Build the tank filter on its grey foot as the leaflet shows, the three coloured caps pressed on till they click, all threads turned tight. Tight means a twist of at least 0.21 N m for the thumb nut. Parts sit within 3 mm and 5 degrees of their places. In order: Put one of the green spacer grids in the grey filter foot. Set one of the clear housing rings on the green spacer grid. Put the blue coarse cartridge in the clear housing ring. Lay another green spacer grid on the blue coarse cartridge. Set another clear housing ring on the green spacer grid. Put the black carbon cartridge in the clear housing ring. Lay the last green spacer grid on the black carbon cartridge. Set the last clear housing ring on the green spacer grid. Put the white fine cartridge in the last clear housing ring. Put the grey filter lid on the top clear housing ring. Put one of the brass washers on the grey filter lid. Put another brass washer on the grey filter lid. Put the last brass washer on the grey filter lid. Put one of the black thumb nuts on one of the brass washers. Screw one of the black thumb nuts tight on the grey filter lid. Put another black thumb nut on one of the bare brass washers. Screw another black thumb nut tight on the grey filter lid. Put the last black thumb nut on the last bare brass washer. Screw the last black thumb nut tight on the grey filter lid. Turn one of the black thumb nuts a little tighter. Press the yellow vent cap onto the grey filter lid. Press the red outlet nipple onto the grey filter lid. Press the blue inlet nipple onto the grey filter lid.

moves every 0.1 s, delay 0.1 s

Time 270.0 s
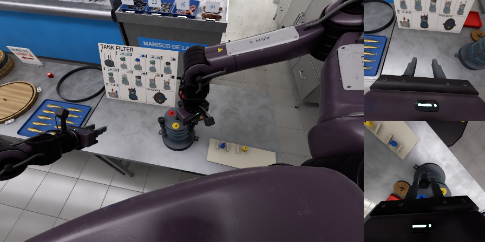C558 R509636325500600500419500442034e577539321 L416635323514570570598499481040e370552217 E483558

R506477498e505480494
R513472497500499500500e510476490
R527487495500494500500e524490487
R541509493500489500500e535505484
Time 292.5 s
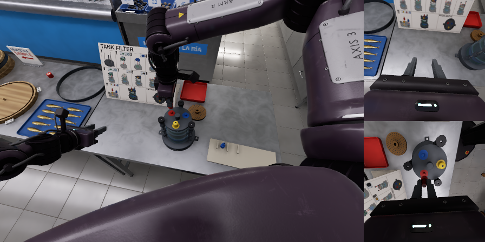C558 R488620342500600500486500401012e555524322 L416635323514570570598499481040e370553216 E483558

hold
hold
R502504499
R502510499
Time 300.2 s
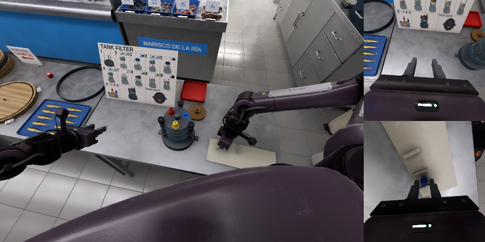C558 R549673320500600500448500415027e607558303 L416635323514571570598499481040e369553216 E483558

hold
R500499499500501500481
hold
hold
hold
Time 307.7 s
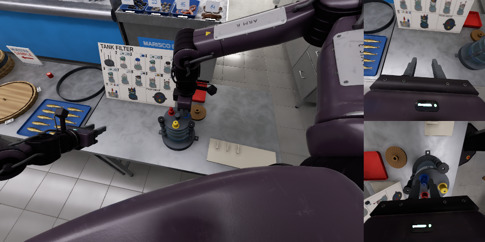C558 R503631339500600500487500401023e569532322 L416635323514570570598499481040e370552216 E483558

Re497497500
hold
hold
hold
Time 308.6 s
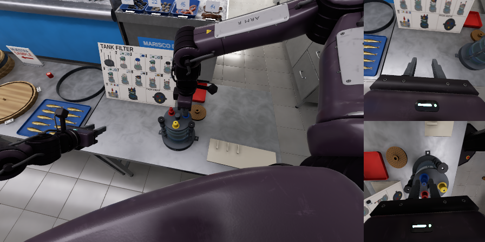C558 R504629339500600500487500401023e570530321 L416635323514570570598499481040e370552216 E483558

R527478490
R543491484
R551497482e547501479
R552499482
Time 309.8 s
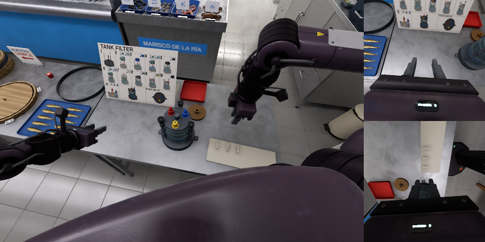C558 R548619323499600500487500401023e613538293 L416635323514570570598500481040e369553217 E483558

hold
hold
hold
hold
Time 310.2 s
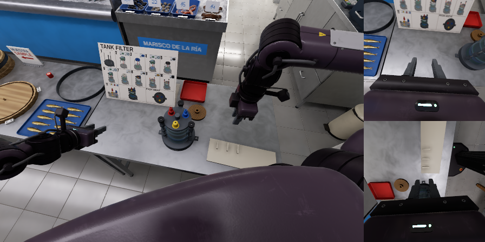C558 R549619323500600500487500401023e614538293 L416635323514571570598499481040e369552216 E483558

hold
R500500498
hold
R500499499
hold
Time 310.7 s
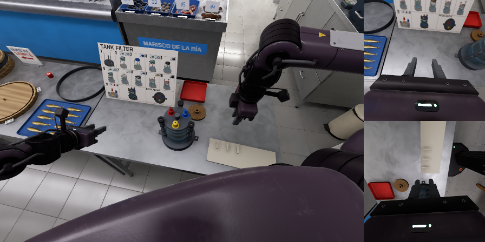C558 R548620322500600500487500401023e614538293 L416635323514570570598499481040e369552216 E483558

hold
hold
hold
hold
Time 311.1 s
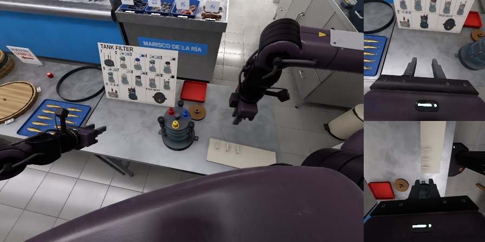C558 R548619323500600500487500401023e614538293 L416635323514570570598499481040e369552216 E483558

hold
hold
hold
hold
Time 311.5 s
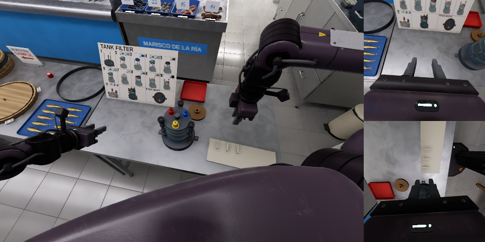C558 R548619323500600500487500401023e614538293 L416635323514570570598499481040e369552216 E483558

done
